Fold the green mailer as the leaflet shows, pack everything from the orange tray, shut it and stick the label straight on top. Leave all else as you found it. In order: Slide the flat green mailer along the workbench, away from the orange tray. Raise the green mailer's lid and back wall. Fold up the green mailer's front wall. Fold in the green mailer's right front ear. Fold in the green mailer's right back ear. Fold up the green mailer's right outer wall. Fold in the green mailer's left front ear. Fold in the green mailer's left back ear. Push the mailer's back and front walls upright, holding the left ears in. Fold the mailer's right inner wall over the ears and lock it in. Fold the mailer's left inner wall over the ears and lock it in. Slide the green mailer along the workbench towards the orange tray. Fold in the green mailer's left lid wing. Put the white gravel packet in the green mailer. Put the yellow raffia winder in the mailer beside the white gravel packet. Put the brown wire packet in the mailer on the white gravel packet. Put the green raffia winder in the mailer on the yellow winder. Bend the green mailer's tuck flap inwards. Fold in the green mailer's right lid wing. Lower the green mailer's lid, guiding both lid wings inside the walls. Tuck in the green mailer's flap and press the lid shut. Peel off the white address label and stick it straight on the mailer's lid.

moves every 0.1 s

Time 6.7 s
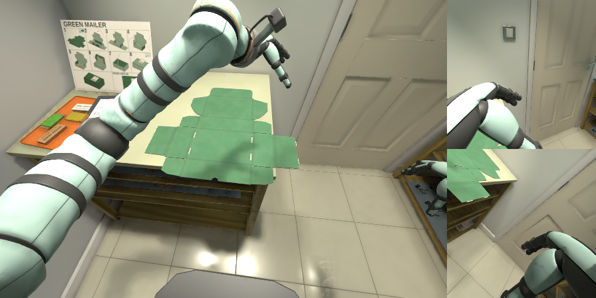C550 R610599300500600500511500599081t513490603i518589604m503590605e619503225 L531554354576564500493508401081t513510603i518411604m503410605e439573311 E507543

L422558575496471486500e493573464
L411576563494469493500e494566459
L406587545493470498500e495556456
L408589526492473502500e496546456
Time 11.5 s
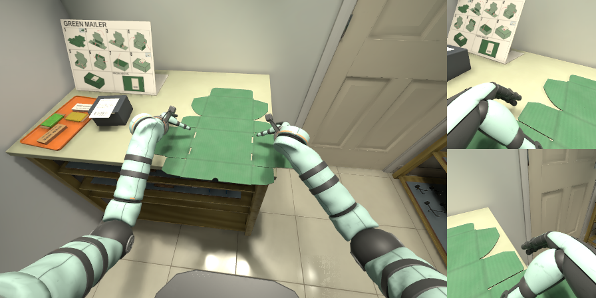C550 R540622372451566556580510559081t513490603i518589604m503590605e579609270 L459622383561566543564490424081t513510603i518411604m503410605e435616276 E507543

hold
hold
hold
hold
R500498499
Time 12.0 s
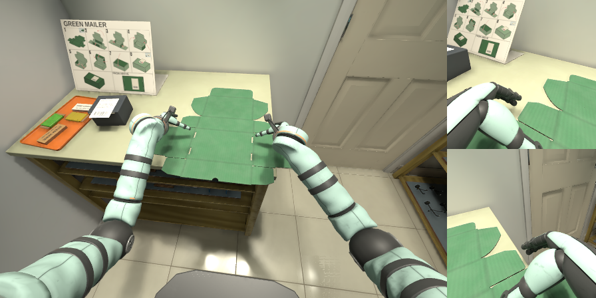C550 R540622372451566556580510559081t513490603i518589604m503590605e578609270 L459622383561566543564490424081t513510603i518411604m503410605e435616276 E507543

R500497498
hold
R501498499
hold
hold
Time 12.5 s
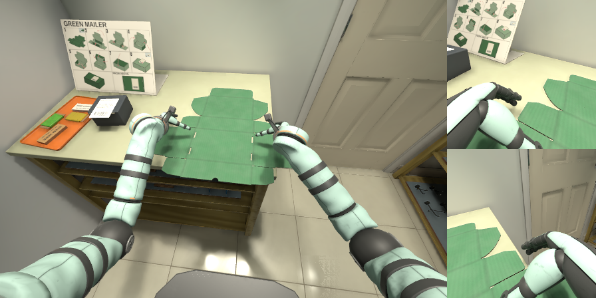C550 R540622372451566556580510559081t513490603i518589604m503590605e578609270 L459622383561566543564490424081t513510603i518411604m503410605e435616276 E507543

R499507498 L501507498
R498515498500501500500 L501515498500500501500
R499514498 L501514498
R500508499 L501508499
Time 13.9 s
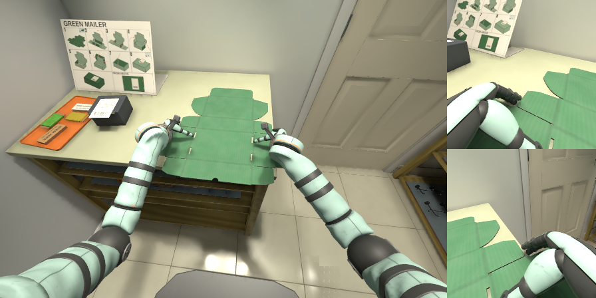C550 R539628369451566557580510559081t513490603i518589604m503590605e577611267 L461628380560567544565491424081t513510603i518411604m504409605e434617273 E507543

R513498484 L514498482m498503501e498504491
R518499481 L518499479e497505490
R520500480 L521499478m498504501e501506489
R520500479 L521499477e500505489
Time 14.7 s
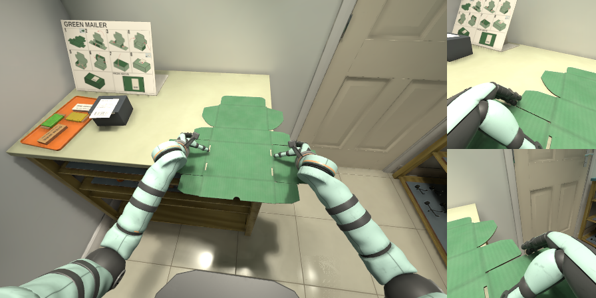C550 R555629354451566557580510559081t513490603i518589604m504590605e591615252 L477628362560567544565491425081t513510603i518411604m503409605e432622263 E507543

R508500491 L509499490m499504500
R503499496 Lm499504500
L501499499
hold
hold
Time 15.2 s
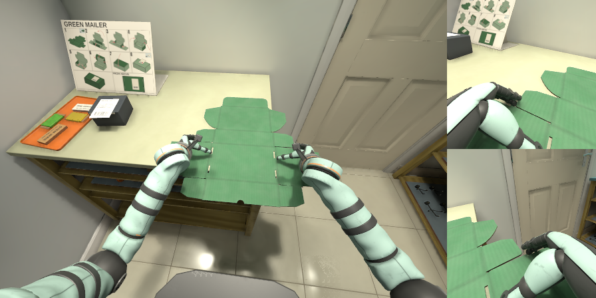C550 R556629352451566557580510559081t513490603i518589604m504590605e593616249 L479628361561567543565490424081t513510603i518411604m503411605e433622262 E507543

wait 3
Lm500502501
hold
hold
R500498500
Re502505504 L500498499e501506503
Re502510505 Lm500501501e502511505
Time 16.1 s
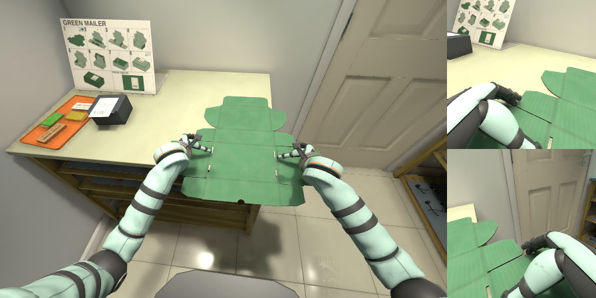C550 R556628352451566557580510559081t513490603i518589604m504590605e593615249 L479627360561567543565490424081t513510603i518411604m503412606e433622262 E507543

Re501513505 L500499500e503514506
R499498499e501510505 L501500500e503511505
R499499499e500505503 Lm499500500
Re500501501 Lm498499500
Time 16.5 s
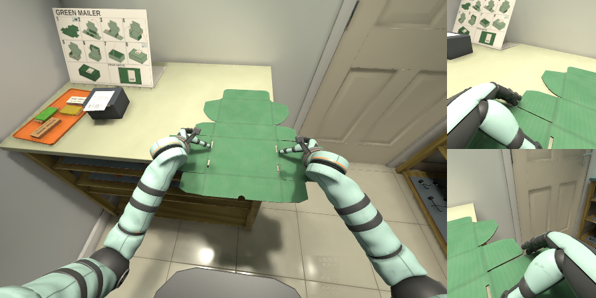C552 R556623349451566557580510559081t513490603i518589604m504590605e593615248 L478622357560567544565490425081t513510603i518411604m504412606e434622261 E507543

L500499500
hold
hold
R504493503 L499491501t500496501i500504501m499503499e496496507
R509487507499499502500 L501483501500501500500t500491501i500510501m500509499e496495511
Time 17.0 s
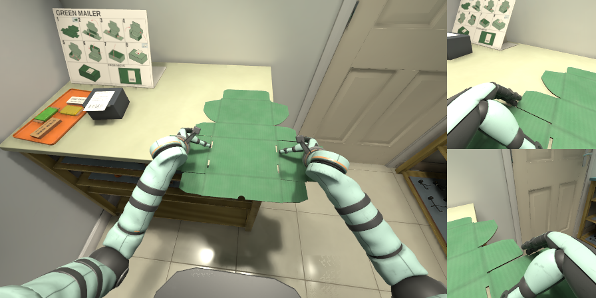C552 R557622350451566557580510559081t513490603i518589604m504590605e594614249 L478621358561567543565490425081t513510603i518412605m503412606e433622262 E507543

R513489514498494509500 L517486492502505498500t500489501i500512501m500511500e497497506
R516493520497489517500 L534494482504508497500t500487500i500512500m500512500e499501497
R519493523497488522500 L540496478506510497500t500493500i500503500m500503500e503503493
R519493523497488523500 L541497477506511497500t500492500i500504500m500503500e506504493
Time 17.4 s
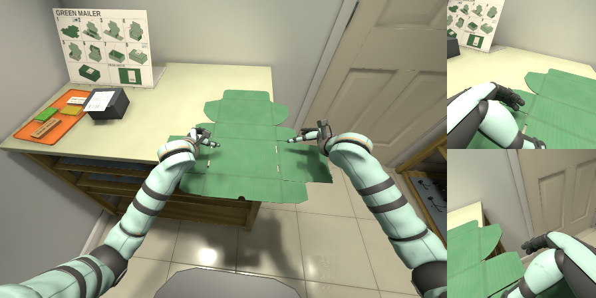C552 R562619357433558548570526567081t513490603i518589604m504590605e603606254 L488618353566563541558492419060t513497605i518425605m503424605e433622261 E507543

R519495524497487522500 L541497477505510496500t500497500m500502500e503502497
R517498524497488522500e502482524 L540498478505510496500t500497500i500504500m500505500e497498504
R511506520497489522500e488492524 L539500479506511497500i500499500m500502500e498498504
R503514514497488522500e478498526 L537504480505510497500t500488499i500506500m500503500e503500501
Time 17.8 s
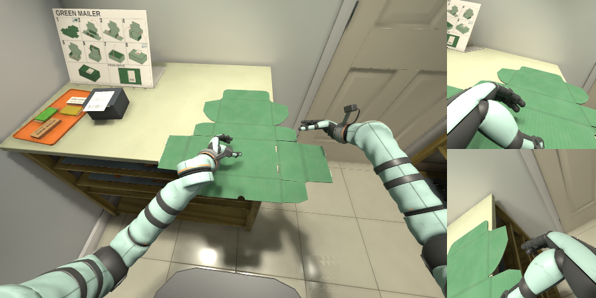C552 R568619368408529528539552576081t513490603i518589604m504590605e604599263 L509617342576556534542498409053t513493605i518428606m503427605e434622261 E507543

R495517508497488522500 L527509485504508497500t500499500i500502500m500502500
R489516504497488522500 L516513490503506497500t500494500i500505500m500503500
R484510503497490518500 L507513495t500505500i500499500m500501500
R478504503498493514500 L501510498
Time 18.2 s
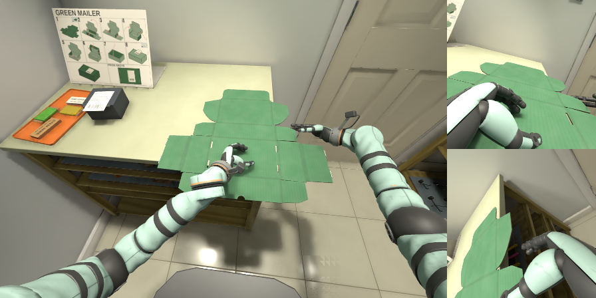C552 R564625370400498509506563577081t513490603i518589604m503590605e591596276 L518622337580552530535501406045t513488604i518431606m503429605e434623259 E507543

R475499502499496508500 L499508499500501500500
R474496501 L499508499
R478496500 L499507500
R485498501 Lm498501501
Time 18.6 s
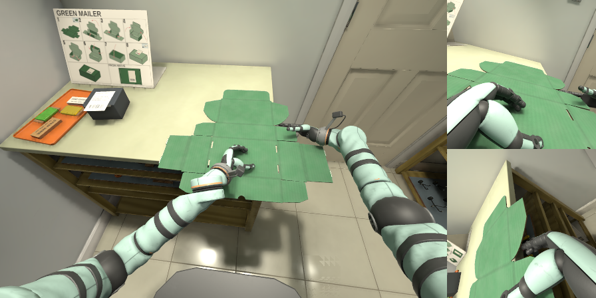C552 R554624371401491506499564577081t513490603i518589604m503590605e586596280 L519624338581551530534502406050t513491604i518430606m507428604e434623259 E507543

R492499501 Lm497501501
Lm496501501
L500505500
L500505500m495501502
R500497500 Lm494501502
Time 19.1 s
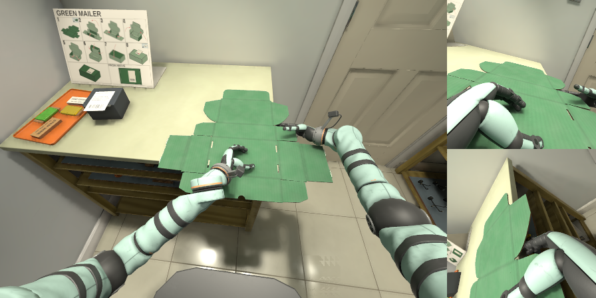C552 R552624372401491506499564577081t513490603i518589604m504590605e585596279 L518624338581551530534503406050t513492604i518430606m507429604e434623259 E507543

R501490500502498501500 Lm494502502
R501482500504496502500 L500507501m493502501
R498475498507493503500 L500507501m493502501
R494471495509490503500
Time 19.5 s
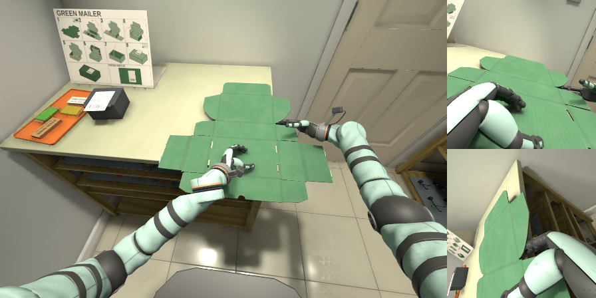C552 R552618371401489500493559580081t513490603i517590604m503592604e586595281 L518624338581551531534503406050t513492604i518430606m506429605e434623259 E507543

R491467491507489502500
R491465485505490500500i502497501 Lm493502501
R492462481505493498500i503496502
R493461477505496496500i503495502 Lm492502502
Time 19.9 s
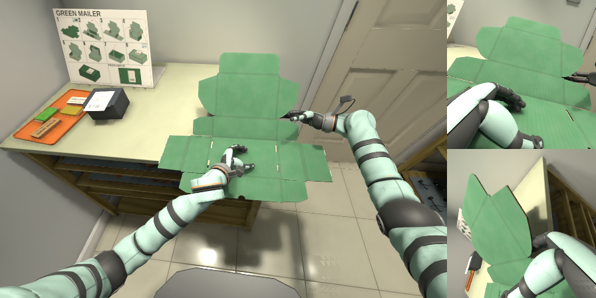C552 R550606366401489487483553583081t513490603i516592603m503590605e590596277 L518624338580551531534504406050t513492604i518430606m506429605e434623259 E507543

R494469470506497493500
R493481463509498492500
R493492461514498493500i501497501m501497501 Lm492503501
R494499461517497493500 Lm491503501
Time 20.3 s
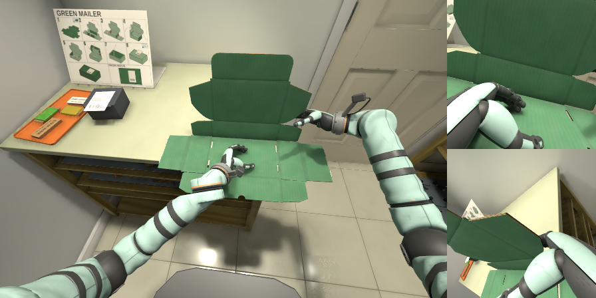C552 R547595350401504484487542590081t513490603i519588605m503593604e599602264 L518624338581551531534504406050t513492604i518430606m505429606e434623259 E507543

R495506463520497494500i499500500m501494501
R496512465522496495500i499502499m501493501
R496518469524495495500m500492501 Lm491503500
R497522472525495496500
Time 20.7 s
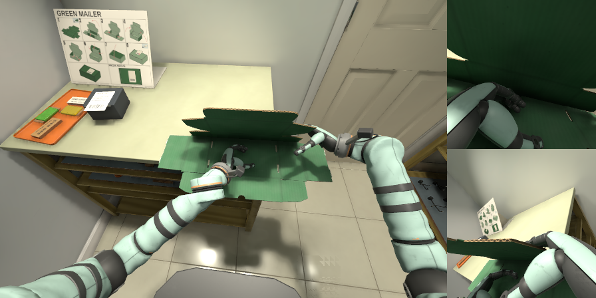C551 R546601335403519483485511598081t513490603i518588604m504592605e597612249 L518623338581550531533504406050t513492604i518430606m504429606e434623260 E507543

R498521478520496498500m500493501
R499514486511497499500
R499497503496500501500m500495501
R500480519483503502500 Lm492504500
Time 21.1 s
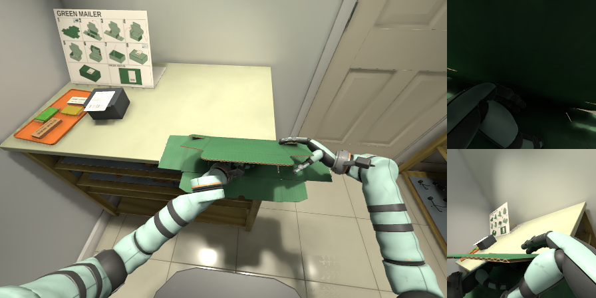C551 R545607329404523484483496598081t513489603i518589604m504589605e594617243 L519623338581550531533504406050t513492604i518430606m503429605e434623260 E507543

R501478523480503502500
R501483522482502503500m500497501
R501485520483502503500m500498501 Lm492504501
R501486521484502502500m499500500
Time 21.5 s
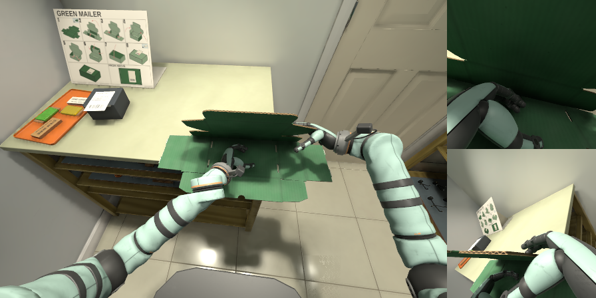C551 R546599339403514482485523596081t513489603i518589604m504586606e600608254 L519623338581550531533504406050t513492604i518430606m503429605e434623260 E507543

R504489528483502504500m499501500e501482527
R508492535483503507500m499502500
R509497537484502508500 Lm492505501
R510504535485502507500m500502500
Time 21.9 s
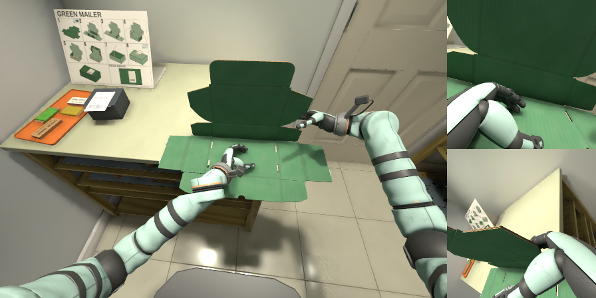C551 R549595353402500482484545588081t513489603i518589604m503588606e599600267 L519623339581550531533504406050t513492604i518430606m503429605e434623260 E507543

R510515530490501507500
R508523523496501506500m500501499
R504517513498501503500m500501499
R501506504
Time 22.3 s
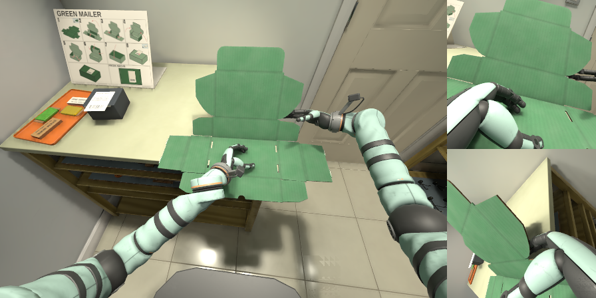C552 R552602363402490483480552583081t513489603i518589604m503589605e593595277 L519623338581550531533504406049t513492604i518430606m503429605e434623260 E507543

hold
hold
hold
hold
R499500501 Lm493504500
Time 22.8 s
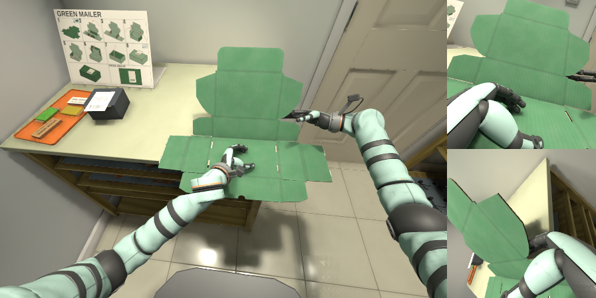C551 R553603363402490484481552583081t513489603i518589604m503590605e593595277 L519623338581550531533504406050t513492604i518430606m503429606e434623260 E507543

hold
hold
hold
R523503507
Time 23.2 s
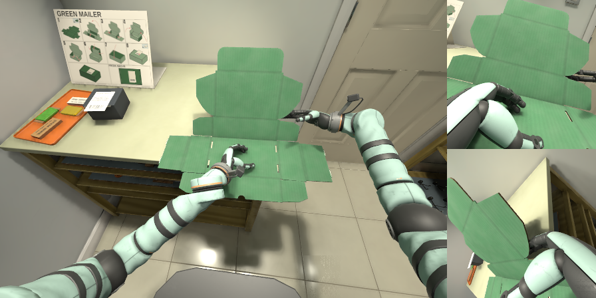C551 R552603363402490484481552583081t513489603i518589604m503590605e593595277 L519623338581550531533504406050t513492604i518430606m503429605e434623260 E507543

R546506513501500500500t500501500i499497501m500498500
R552499507508500496500t500506501i499489501m500493500 L499501500m493505500
R550488496517501491500t500512501i500484501m500488500 L499489500t500498500i500501500m495505500
R534487483520501489500t500515501i500486500m500488500 L498486500498503503500t500494500i500504500m500506500
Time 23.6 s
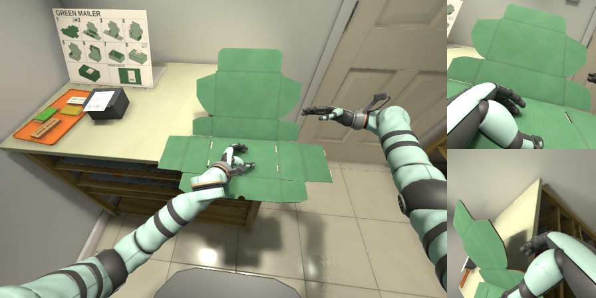C552 R574603365401498483484542589074t513495604i518579605m503583605e596583282 L518622338580552530534502406048t513492604i518430606m499432606e434622259 E507543

R510492469518501490500t500513500i500488500m500488500 L497489499501509507500m504505500e484489523
R496495461516500492500t500512500i500487500m500488500 L496494499502513509500t500495500i500504500
R490497455517500492500t500513500i500487500m500488500 L495495501503516511500t499500500i500501500m502501500
R486499449520500490500t500513500i500488500m500488500 L496495502504519514500t500494499i500505499m501503499
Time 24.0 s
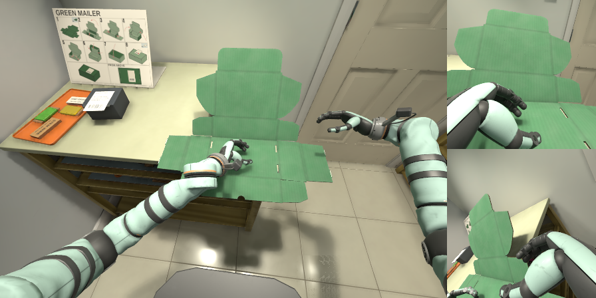C552 R576601352402515486489522597047t513509605i518565605m503570605e605599261 L517619337578560519518508402039t513486604i518434606m502436606e426616270 E507543

R483499443523500489500t500511500i500495500m500488500 L496494503504521515500t500499500i500503500m501501500
R483500441524500488500t500508500i500496500m500495500 L495493503504521515500t500496500i500503500m501502500
R481502441524500488500t500503500m500495500e484529442 L496495503505521516500t500501500m500499500
R477505443524500489500t500499500i500499500m500499500e473528445 L497498504505522516500t500501500
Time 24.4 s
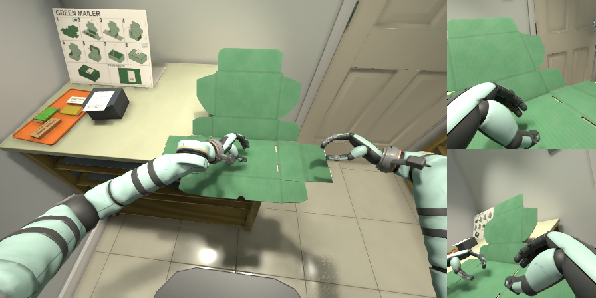C552 R569603325408539498492484598024t513521605i518557605m503559605e604613233 L516618338562578500480516403033t513483604i518437605m504438605e416601286 E507543

R473510448524500489500t500505498i500496499m500497499e464526448 L496500504504522516500
R468516452524499488500t500502500i500499500m500498500e454523450 L497501504504521516500
R465519455524499488500t500505499i500497500e446518451 L498502504504521515500
R464520455524500488500t501509498i500495499m500497499e447509449 L498501503505522515500
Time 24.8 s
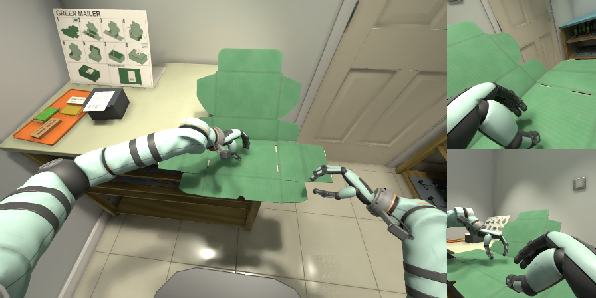C552 R557610304417553516486452586019t513524604i518554605m503556605e584623210 L514619340540591488446513417035t513485604i518437605m503437605e415585298 E507543

R466526461524500488500t500499500i500501500m500499500e459499449 L498501503505522516500
R470536471524500488500e470494458 L500501503505521516500
R476546481524500488500m500501501e479493472 L501501503505521516500
R481553491523500488500e489496487 L501501503505522516500
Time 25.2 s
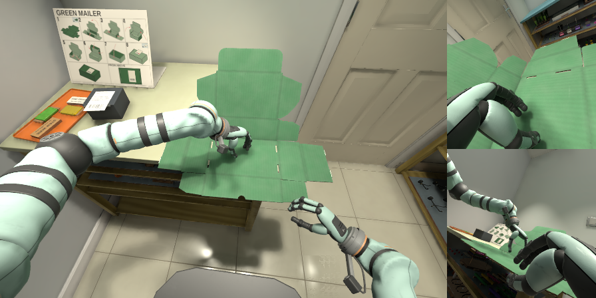C552 R544626292428557538476427564018t513524604i518555605m503555605e570621191 L513620342512598487420502440035t513485604i518437605m503437605e421574306 E507543

R481546507523500488500e496503506 L501501503505522516500
R477530526523501487500e499510525 L502502502505521516500
R476513534518501489500e505510532 L502502502503516512500
R480502530e513506528 L500505500501508506500
